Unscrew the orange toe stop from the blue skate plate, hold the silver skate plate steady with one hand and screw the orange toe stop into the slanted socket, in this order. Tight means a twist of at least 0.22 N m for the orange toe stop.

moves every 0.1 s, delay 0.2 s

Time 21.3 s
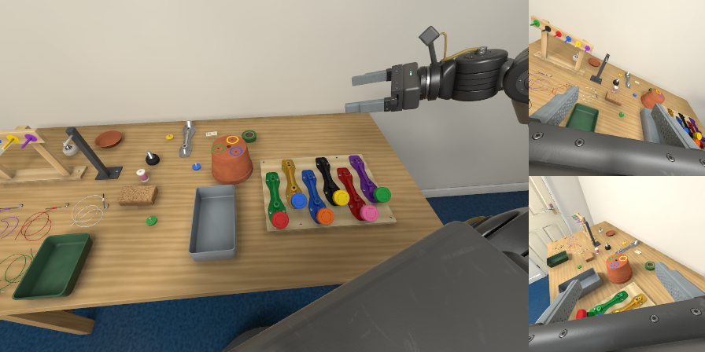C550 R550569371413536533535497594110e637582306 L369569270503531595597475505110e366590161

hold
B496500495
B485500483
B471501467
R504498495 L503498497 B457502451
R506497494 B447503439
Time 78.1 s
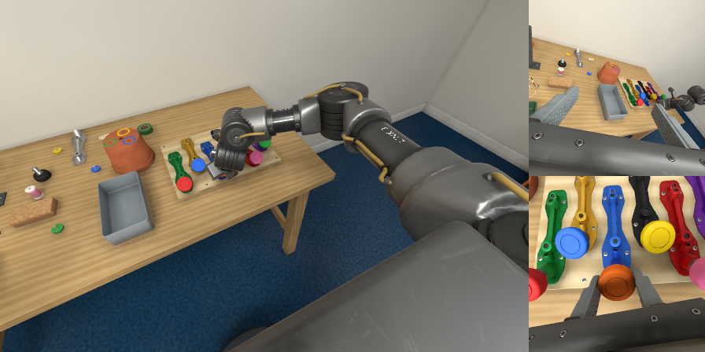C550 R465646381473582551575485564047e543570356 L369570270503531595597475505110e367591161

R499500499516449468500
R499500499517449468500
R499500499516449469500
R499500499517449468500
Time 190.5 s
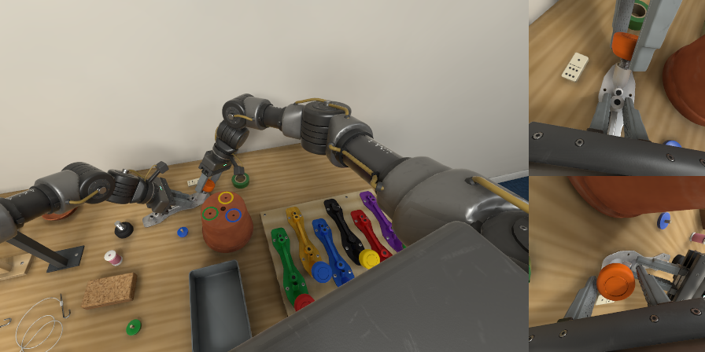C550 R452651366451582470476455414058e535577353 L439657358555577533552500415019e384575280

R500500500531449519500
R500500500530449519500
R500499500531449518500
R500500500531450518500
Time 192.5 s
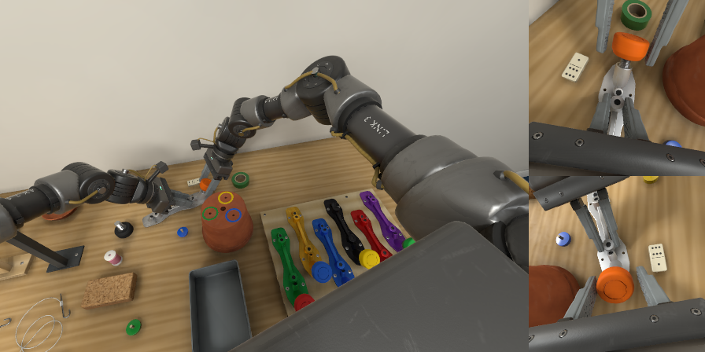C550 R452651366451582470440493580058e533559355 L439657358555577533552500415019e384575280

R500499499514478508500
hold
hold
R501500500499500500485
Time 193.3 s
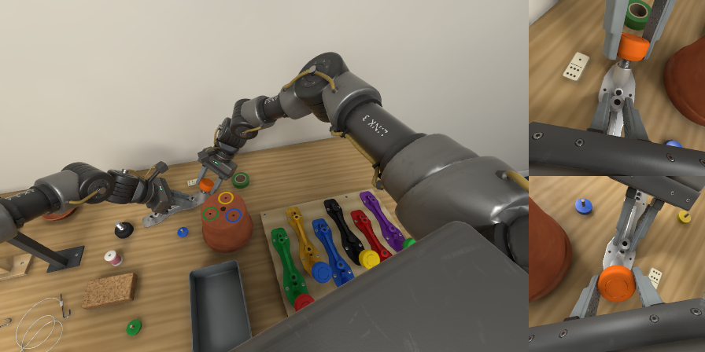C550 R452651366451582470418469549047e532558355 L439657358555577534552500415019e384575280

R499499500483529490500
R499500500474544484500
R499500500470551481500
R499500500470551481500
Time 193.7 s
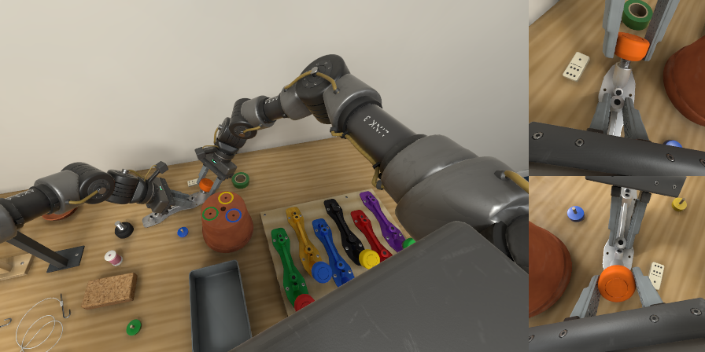C550 R452651366451582470436489576047e533560355 L439657358555577534552500415019e384575280

R499500500469552481500
R499500500469552481500
R499500500469552481500
R499500500470551482500
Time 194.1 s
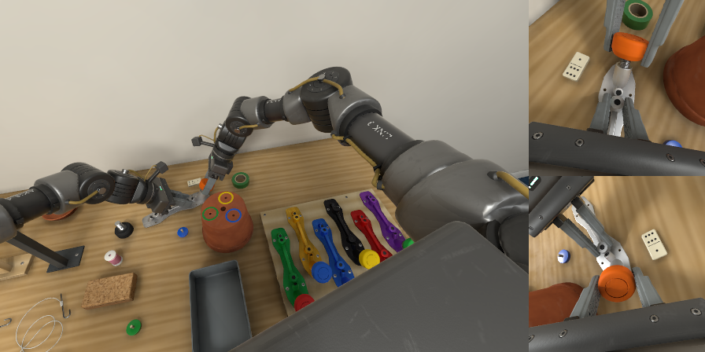C550 R452651366451582470500535594047e535565355 L439657358555577534553500415019e384575280

R499500500470551482500
R499500500469552481500
R499499500469552481500
R499499500469552481500
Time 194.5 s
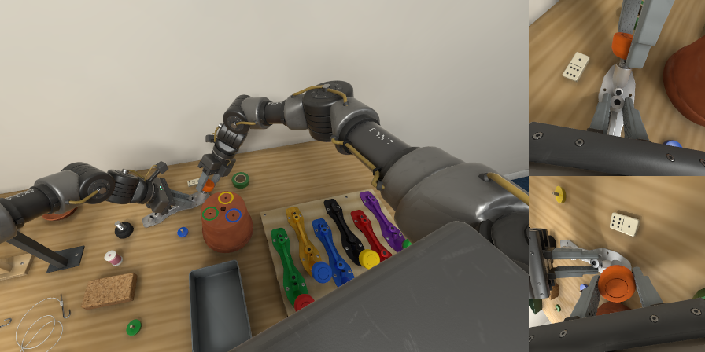C550 R452652366451582470558556559047e536570354 L439657358555577534552500415019e384575280

R499499499469552482500
R499500499469552482500
R498499500470551482500
R498499500469552482500
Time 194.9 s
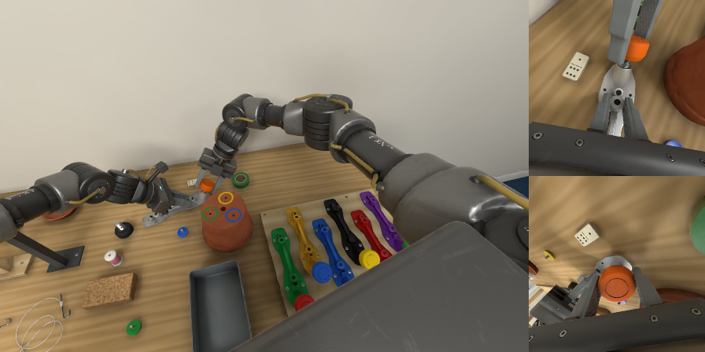C550 R452652366451582470587542474047e535577353 L439657358555577533552500415019e384575280

R498499500469552482500
R498499500469552481500
R498499500470551482500
R498499499469552482500e498506498
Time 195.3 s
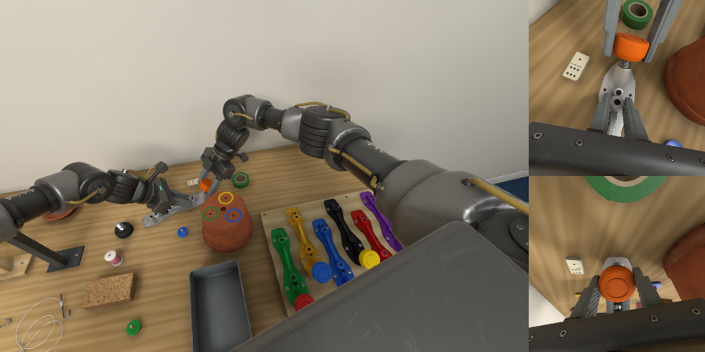C550 R452652366452582470552500415047e533582351 L439657358555577534552500415019e384575280

R499499499469552482500e501502500
R499499500469552481500
R498499500469552481500e499500498
R498499500470552482500e500501501
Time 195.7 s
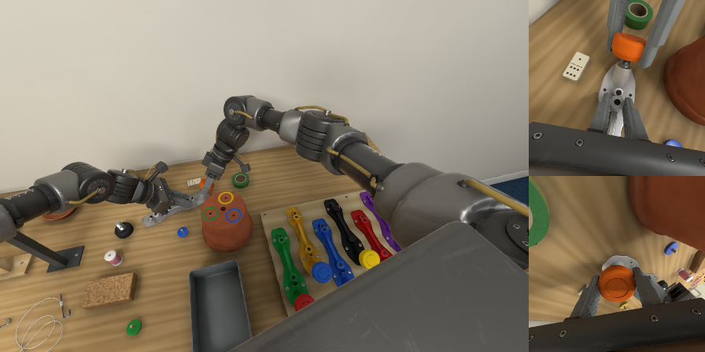C550 R452652365452582470483457411047e533583350 L439657358555577534552500415019e384575280

R498499500469552481500e501498500
R498500500469552481500e500499499
R498500500470552481500
R499500500476541485500
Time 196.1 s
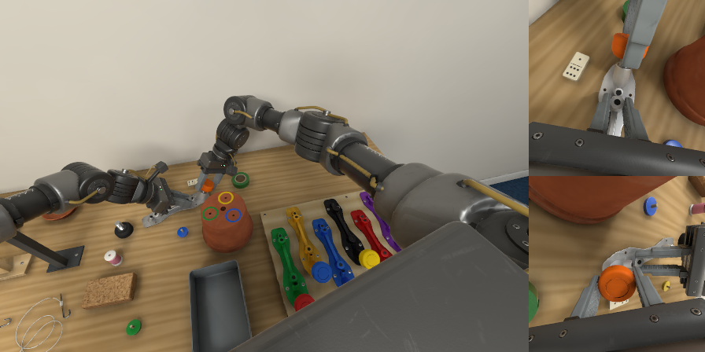C550 R452651365452582470430443457047e532583350 L439657358554577534553500415019e384574280

R499500500486523492500
R499500500496508497500
hold
hold
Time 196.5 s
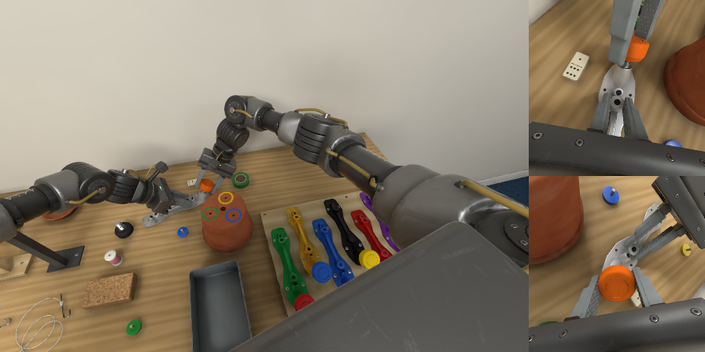C550 R452652365451582470413452509047e532584349 L439657358554577534553500415019e384575280

R499500500500500500511
hold
hold
R499500500
R500500500502497501500
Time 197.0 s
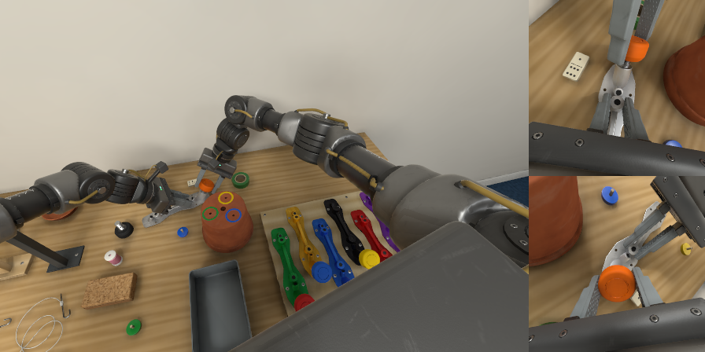C550 R452652365451582470413451509058e532584349 L439657358555577533552500415019e384575280

R500499500512481507500e504494503
R500499501522464514500
R500499501529452518500
R501500500530449519500
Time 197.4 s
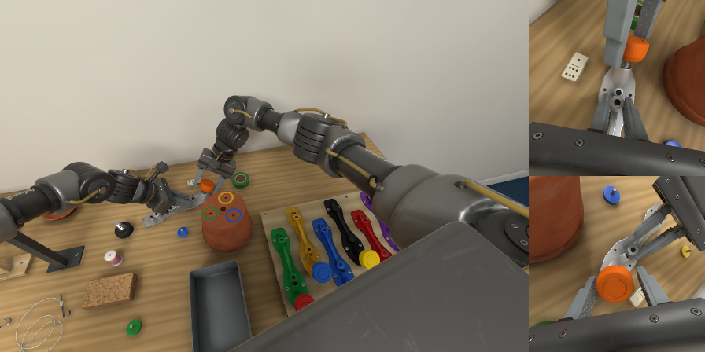C550 R451652365451582470414449499058e532584350 L439657358555577533552500415019e384575280

R500500499531449519500
R500500500530450518500
R500500500531449518500
R500499501531449518500e503484505
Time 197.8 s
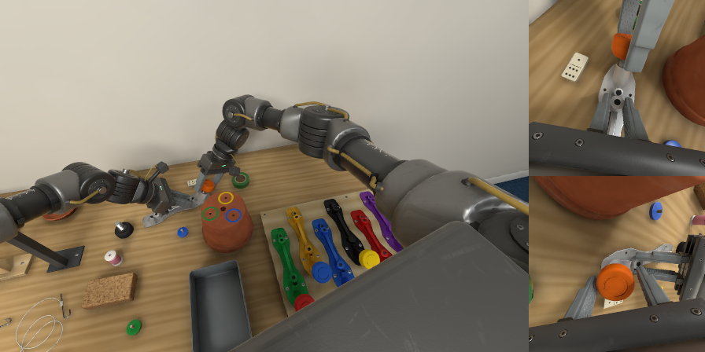C550 R451652366451582470452446431058e534580351 L439657358555577533552500415019e384575280

R500499500531449519500
R501499500530450519500
R501500500530450518500
R500500500530450518500
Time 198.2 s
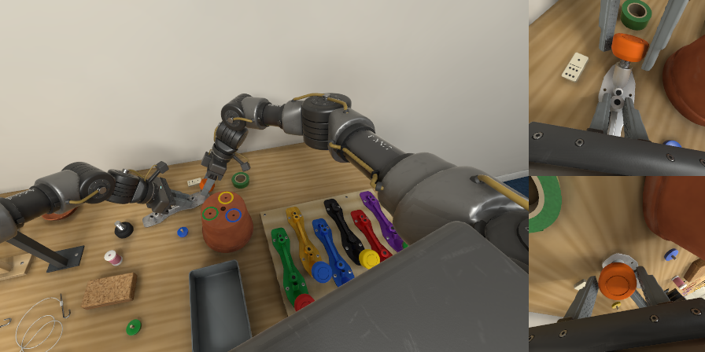C550 R451651366451582470522479405058e535574353 L439657358555577533552500415019e384575280

R499499500531449519500
R500500499530450519500e499483504
R500500500531449519500
R501500500531449518500
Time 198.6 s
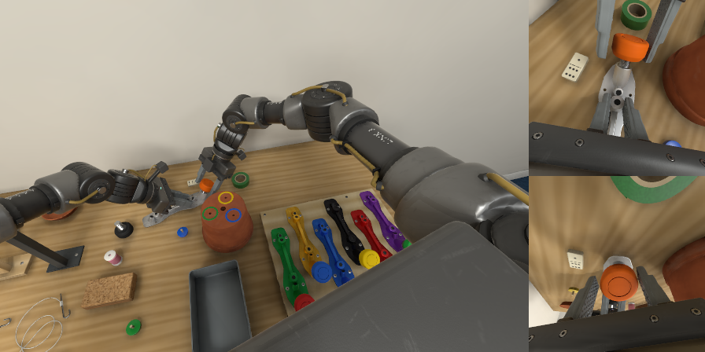C550 R451651366451582470581530449058e535568355 L439657358555577533552500415019e384575280

R500500500531449518500
R500499500530450518500
R500499500530450519500
R500500500530449519500e497492499
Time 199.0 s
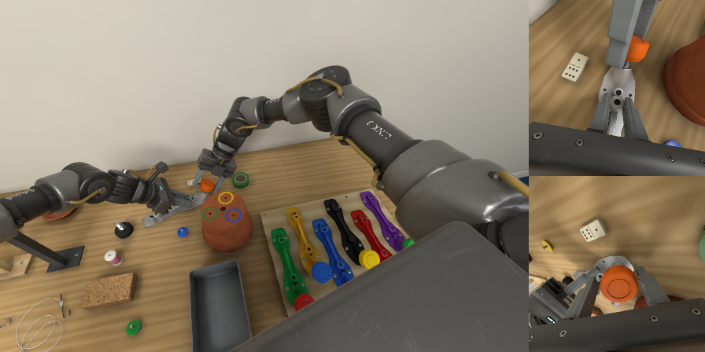C550 R451652366451582470582555517058e534563355 L439657358555577533552500415019e384575280

R500500500530449519500e498496499
R500500500530450518500e499500500
R500500500531450519500e501500501
R500500500531449519500e502502500
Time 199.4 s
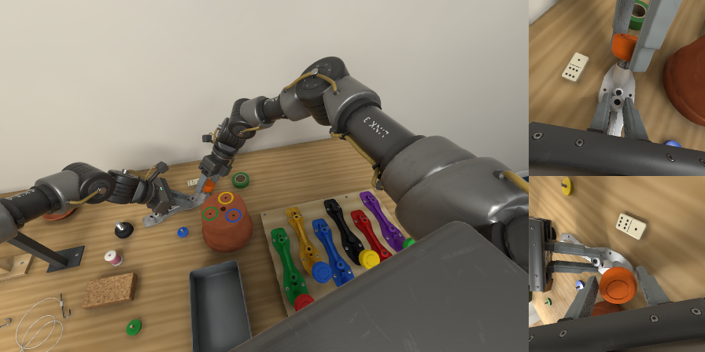C550 R451652366451582470524546585058e533560355 L439657358555577533552500415019e384575280

R500500500530449519500e500500499
R500499500528452517500e499502500
R500500500519468511500
R500500499509486505500
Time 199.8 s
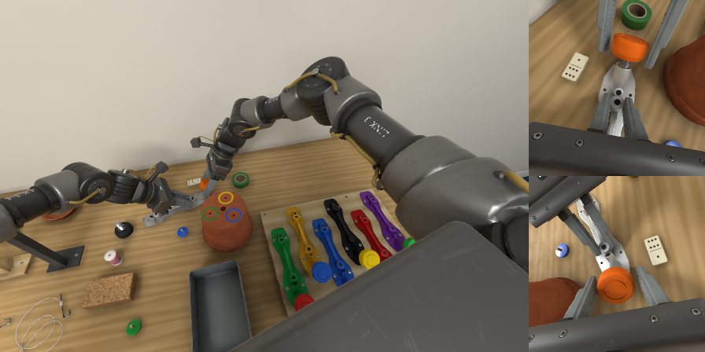C550 R451652366451582470455505589058e533560355 L439657358555577533552500415019e384575280

hold
R500500500500500500485
hold
R500500500
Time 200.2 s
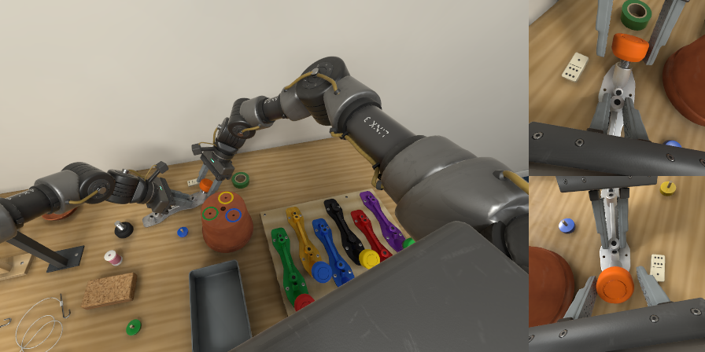C550 R451651365451582470438491578058e533559355 L439657358555577533552500415019e384575280

hold
hold
hold
R500499500499503499500
R500499500490518494500
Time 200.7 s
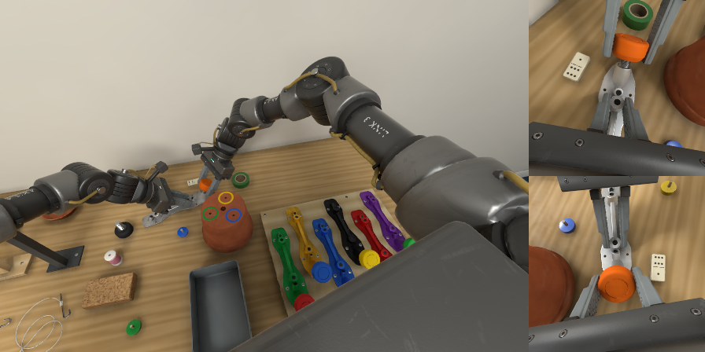C550 R451651365451582470438492578047e533560355 L439657358555577534553500415019e384575280

R500499500479535488500
R499500501472546484500
R499499501471549482500
R499499500471549482500
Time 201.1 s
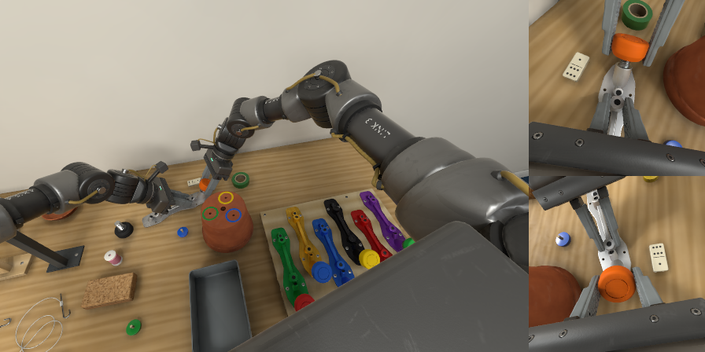C550 R452652365451582470471518594047e534563355 L439657358555577534552500415019e384575280

R500500500471550482500
R500500500471550483500
R500499500471549483500
R499499500471549482500
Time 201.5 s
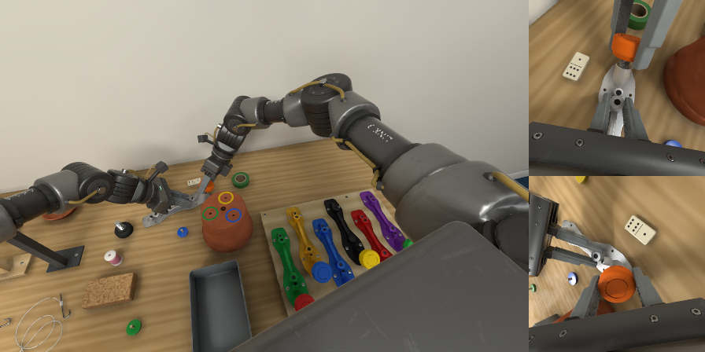C550 R452652366451582470531548582047e535567355 L439657358555577534552500415019e384575280

R499499500471548483500
R499499500472548483500
R499499500471549483500
R499499500471548483500
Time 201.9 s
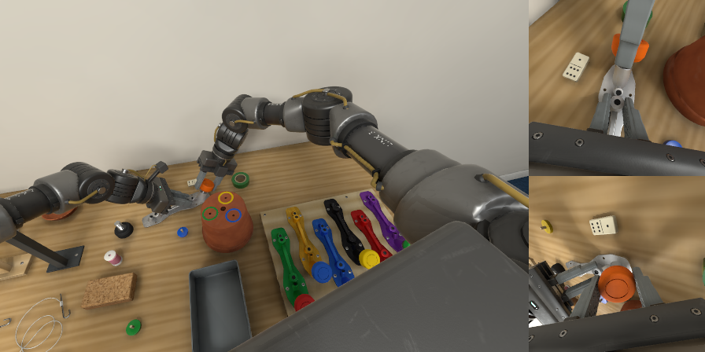C550 R452652366451582470580556522047e535572354 L439657358555577533552500415019e384575280

R499499500471549483500
R498499499471548483500
R498499499471548483500
R498499499471549483500
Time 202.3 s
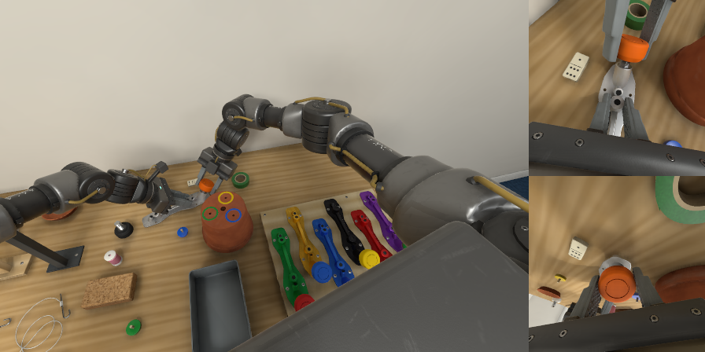C550 R452652366451582470577525442047e534579352 L439657358555577534552500415019e384574280

R499499500471549482500
R499499500471549482500
R498499500471549483500e497504498
R498499499472548483500e500500500
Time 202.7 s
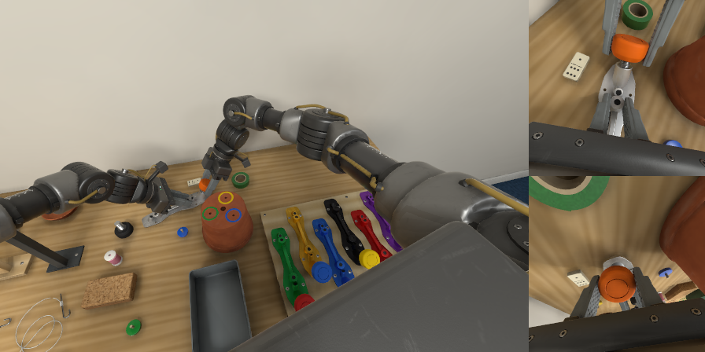C550 R452652366452582470534486407047e533582351 L439657358555577534553500415019e384574280

R498499500473546483500
R498499500477539486500e499499500
R498499501483530490500
R499499501486524492500
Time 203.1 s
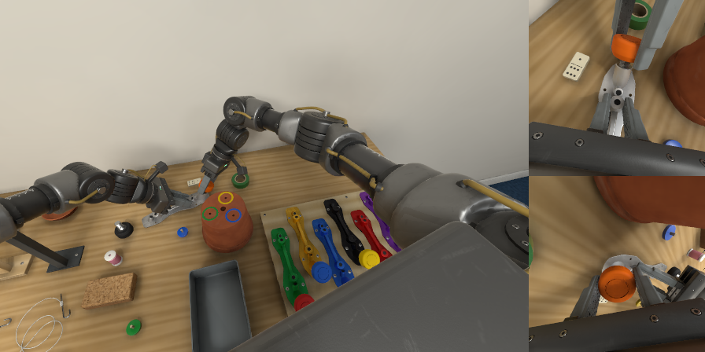C550 R452652365452582470469452418047e532583350 L439657358555577533552500415019e384575280

R499500501487522493500e500498501
R499500501491515495500
R500501502496509497500
R500501502
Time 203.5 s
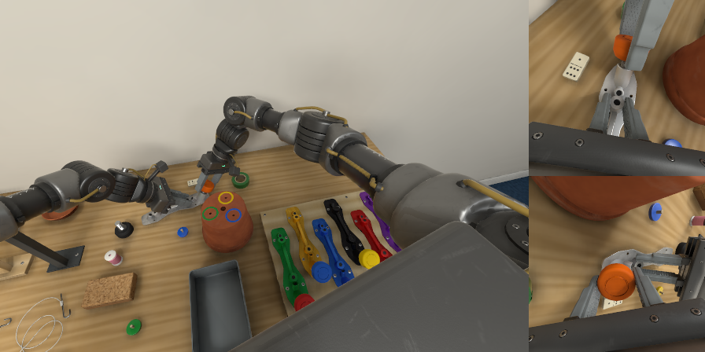C550 R451652365451582470442443442048e532583350 L439657358555577532552499414020e385574281

hold
hold
R500501502499502499517
hold
R500501501499502499500
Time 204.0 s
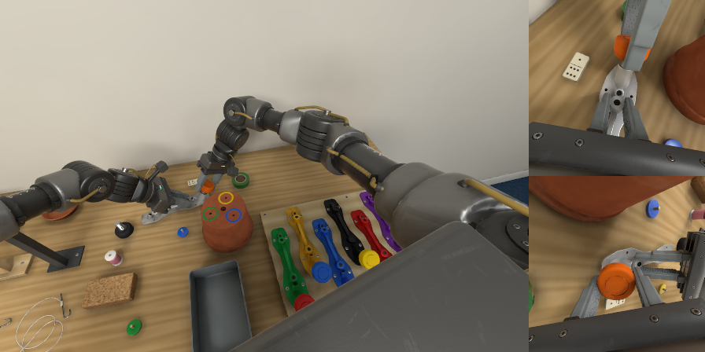C550 R451652365451582470440443443047e533583350 L439657358555577532552499414020e385574281

hold
R502495501
R506487503
R511475504e518486509
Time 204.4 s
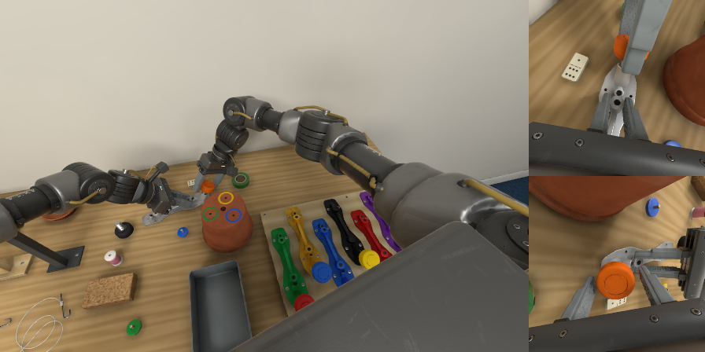C550 R451652366451582470439443445064e533583350 L439657358555577534552500415019e384575280

R516464502e527477513
R519456500e532471514 L499497500
R520453497e531468513 L499493501499498500500
R520453495e531468510 L497489504499494501500
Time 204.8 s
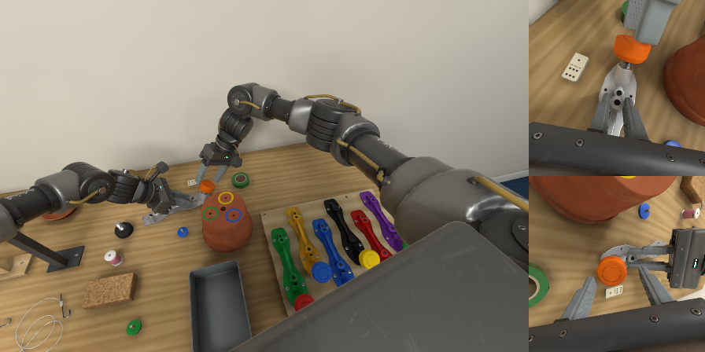C550 R457639367451582471439444445064e542575355 L439657358555577533552500415019e384575280

R520453493e530466508 L495487506498487502500
R518458492e524472506 L493488507497483503500
R514466493e519475503 L492489508496481503500
R509479495e512482502 L491492509497480503500
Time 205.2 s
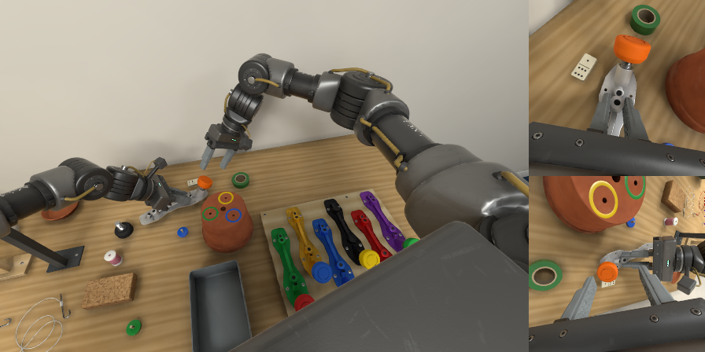C550 R464623365451582471439444445064e551566357 L438654359549579537561499421019e383573280

L491494510498480502500
R501498499 L490496511498480502500
L489497511499481502500
L490498511499480502500
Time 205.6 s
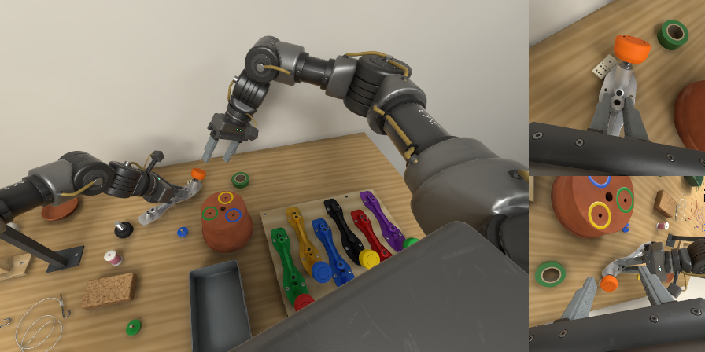C550 R467616363451582470439443445064e557558358 L434651363533582546582499443019e383571280

L490499510500480501500
L490499510501480501500
L489499510501480501500
L490500510502480501500
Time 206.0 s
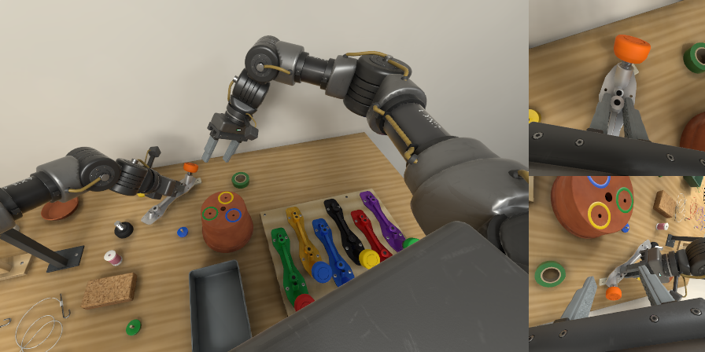C550 R467616363451582470439443445064e557558358 L429651368518583553594500467019e385572281

L490501510502481501500
L490503509503481500500
L490503509504480500500
L491505508505480500500
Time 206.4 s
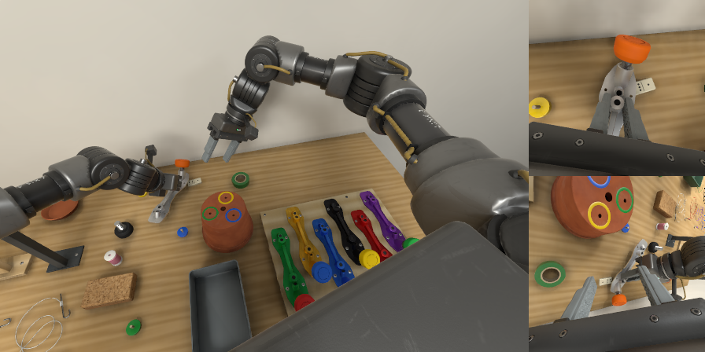C550 R467616363451582470439443445064e557558358 L426651371505582557599501490019e388573283

L492506508505480500500
L494508506505483500500
L496509504504487500500
L496508502503492500500
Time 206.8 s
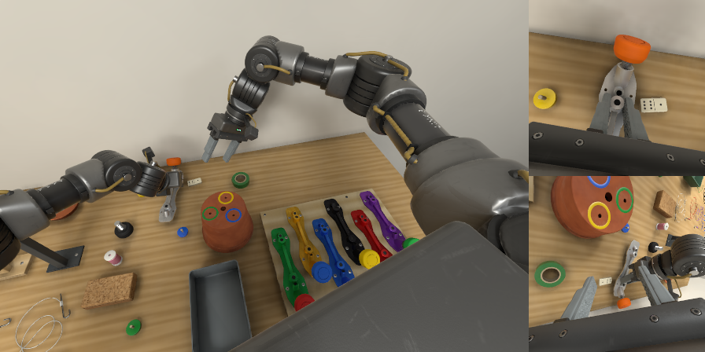C550 R467616363451582470439443445064e557558358 L422654375487578561598501520019e394579285

L498505500
L499502500
hold
hold
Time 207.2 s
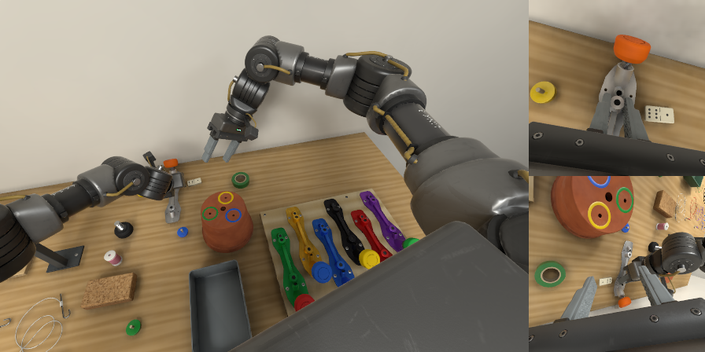C550 R467616363451582470439443445064e557558358 L421657376483577562596500527019e395582285

hold
L500501500500500500527
hold
hold
hold
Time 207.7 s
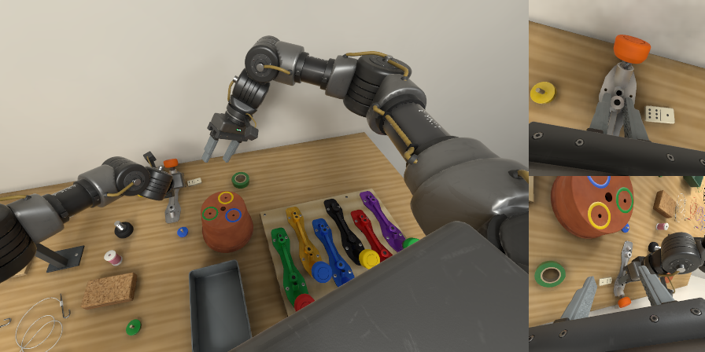C550 R467616363451582470439443445064e557558359 L421657376483577562596500527023e396582285

hold
hold
L501495497
L502488493
L503476488
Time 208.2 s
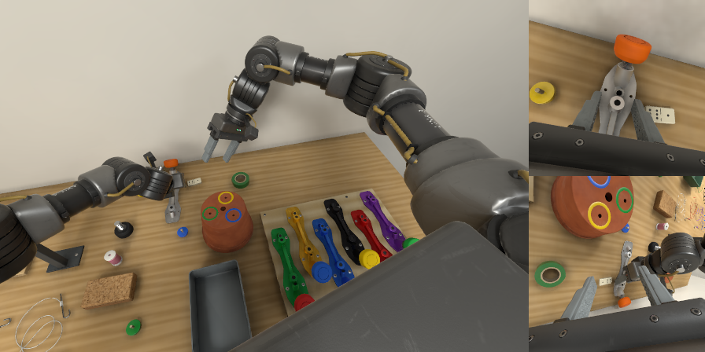C550 R467616363451582470439443445064e557558358 L421657376483577562596500527046e395582285

L505466484
L505457482
L505455481
L504454483e489474500
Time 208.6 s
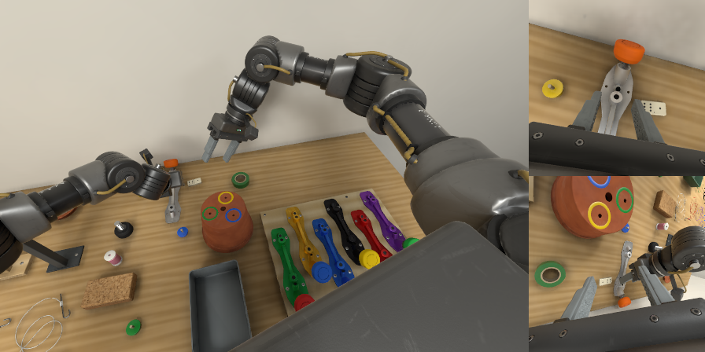C550 R467616363451582470439443445064e557558358 L422647371483577562596500526046e390576283

L504454484e493471502
L504459486
L503467489
L502479493
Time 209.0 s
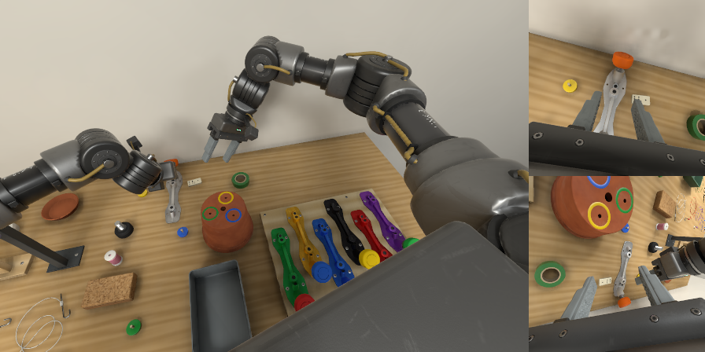C550 R467616363451582470439443445064e557558358 L424632365483576562597500526046e387569283

L501489497
hold
hold
hold
